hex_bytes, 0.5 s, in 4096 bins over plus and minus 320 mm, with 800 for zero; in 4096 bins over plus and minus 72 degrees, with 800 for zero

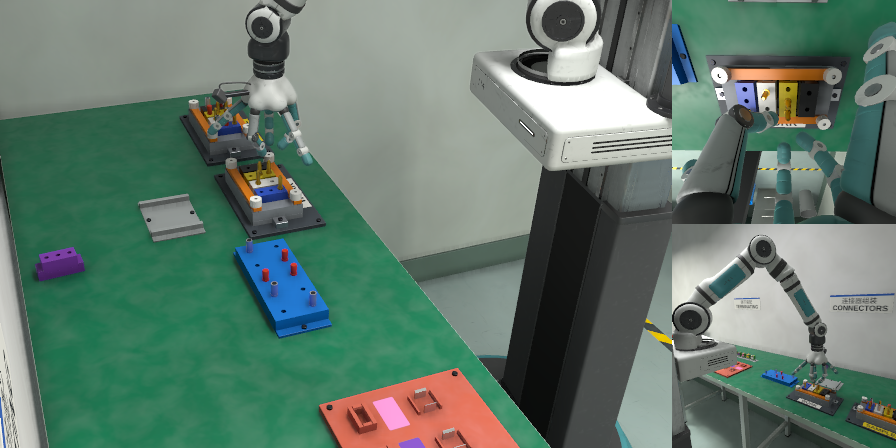R -105 762 1498, 0 100 0, 52 0 86, 32, tips 0 -24 147, 113 -36 129, 14 20 146, -14 19 146, -113 -36 129. Base. Camera 884, 2 53 85, 100 -3 0

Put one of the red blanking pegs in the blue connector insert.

6475F97FE7FB8006EFE5880081B7F78008008007EE7E37FC8147E57FC8068007FE800800800
